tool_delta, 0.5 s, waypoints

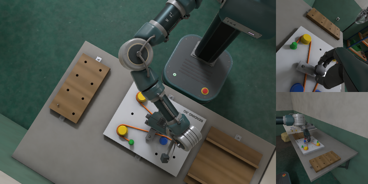R 68 1114 67, 0 100 -1, -81 1 59, 27, tips 14 26 124, 24 68 125, 5 68 125, -10 42 56, -22 41 51. Base. Camera 1184, 0 98 18, 100 0 0

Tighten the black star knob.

R499500499500500518485t504519494i498488497m501491497r500501499l500500500 B500500500
